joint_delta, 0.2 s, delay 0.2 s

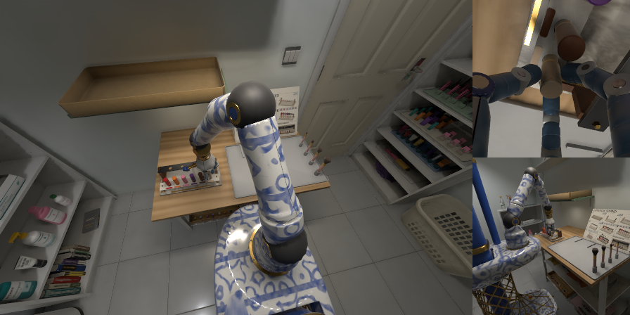R joints -12 33 18 114 -18 35 52, 441 193 86, 2 1 -100, 98 -18 2, 22, tips 0 -19 146, 17 10 147, -17 10 147. Torso joints 506. Base. Head -11 54. Camera 12 137 771, 58 -12 -80, -20 -98 0

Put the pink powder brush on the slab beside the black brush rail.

R507479508501511519491509t500496501i504502500m496502500 E500500
